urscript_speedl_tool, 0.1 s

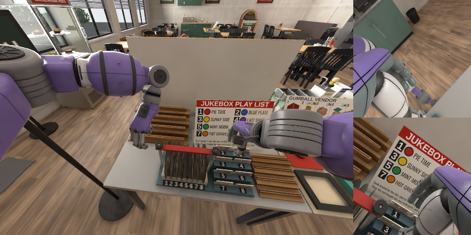R 202 354 242, 1 100 0, 11 0 99, 44, tips 15 17 124, 21 76 125, 4 76 125, -13 77 121. L -120 354 277, 0 100 0, 40 0 92, 44, tips 15 -17 124, 21 -77 126, 4 -77 125, -12 -77 122. Base. Head 6 42. Camera 638, 0 67 74, 100 0 0

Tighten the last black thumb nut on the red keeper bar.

speedl(in_tool([-0.088, -0.059, -0.044, -0.01, 0.03, -0.52]), a=5) # right
rq_move(139) # right
set_thumb([0.000, 0.000, 0.000]) # right
set_index([0.000, 0.000, 0.000]) # right
set_middle([0.000, 0.000, 0.000]) # right
set_ring([0.000, 0.000, 0.000]) # right
speedl(in_tool([0.083, -0.063, -0.040, -0.02, 0.00, -0.52]), a=5) # left
rq_move(138) # left
set_thumb([0.000, 0.000, 0.000]) # left
set_index([0.000, 0.000, 0.000]) # left
set_middle([0.000, 0.000, 0.000]) # left
set_ring([0.000, 0.000, 0.000]) # left
set_base([0.000, 0.000, 0.00])
set_head([0.00, 0.00])
